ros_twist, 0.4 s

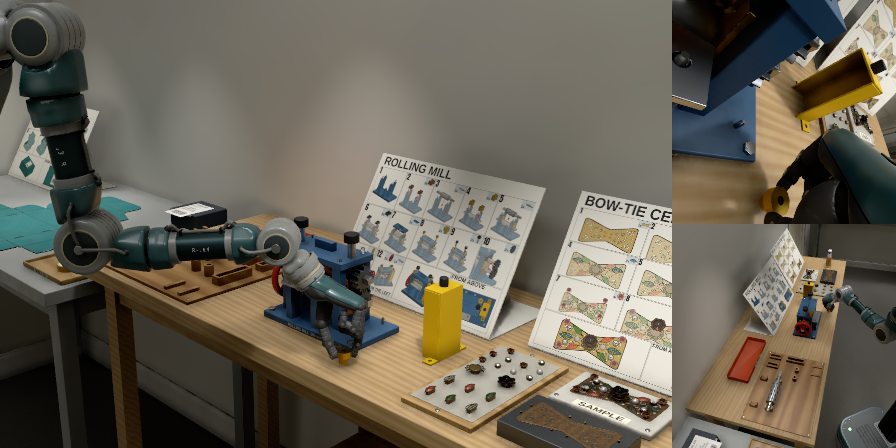R 84 -646 20, -25 -9 -96, 35 -94 0, 10, tips 15 28 124, 15 63 126, 7 45 63, -10 43 56, -22 42 51. Base. Camera -1207 -813 648, 95 13 -29, 14 -99 0

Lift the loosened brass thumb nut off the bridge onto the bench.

twist: {linear: {x: 0.000, y: 0.001, z: -0.018}, angular: {x: 0.00, y: 0.00, z: 0.00}}
gripper: {position: 0.000}
thumb: {thumb_x: 0.000, thumb_y: 0.000, thumb_z: 0.000}
index: {index_x: 0.000, index_y: 0.000, index_z: 0.000}
middle: {middle_x: 0.000, middle_y: 0.000, middle_z: 0.000}
ring: {ring_x: 0.000, ring_y: 0.000, ring_z: 0.000}
little: {little_x: 0.000, little_y: 0.000, little_z: 0.000}
cmd_vel: {linear: {x: 0.000, y: 0.000}, angular: {z: 0.000}}
